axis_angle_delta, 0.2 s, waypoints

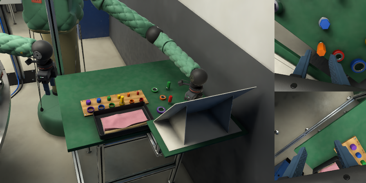R 776 136 1012, 0 0 -100, -99 12 0, 59. L 749 870 863, 1 0 -100, -69 73 0, 38. Base. Camera 1693 437 1771, -76 10 -64, 7 99 7

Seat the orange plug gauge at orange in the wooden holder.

right position: 0.0 0.0 0.0
left position: 0.0 0.0 -0.4
base: 0.0 0.0 0.0
